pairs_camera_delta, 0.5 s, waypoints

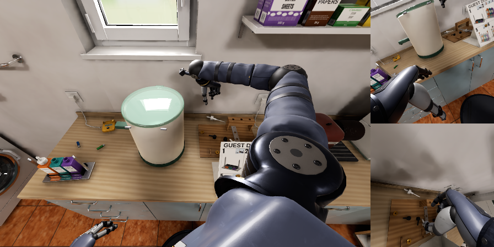R 129 -127 760, 14 79 60, 62 -54 57, 28, tips 15 17 124, 15 76 125, 7 43 74, -10 40 66, -21 39 59. L -262 415 473, 33 59 74, -7 80 -60, 96, tips 15 12 123, 21 -106 124, 4 -106 125, -13 -107 122, -28 -104 102. Base. Head -44 47. Camera 776, 0 -68 -73

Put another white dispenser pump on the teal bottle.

R: position x=+125 y=+127 z=+63 rotation rx=-14.8 ry=+20.8 rz=-1.3 grip=+1 thumb thumb_x=+0 thumb_y=+0 thumb_z=+0 index index_x=+1 index_y=+0 index_z=-1 middle middle_x=+0 middle_y=+0 middle_z=+0 ring ring_x=+0 ring_y=+0 ring_z=+0 little little_x=+0 little_y=+0 little_z=+0 | L: position x=+0 y=+0 z=+0 | base forward=+0 left=+0 turn_left=+0.0
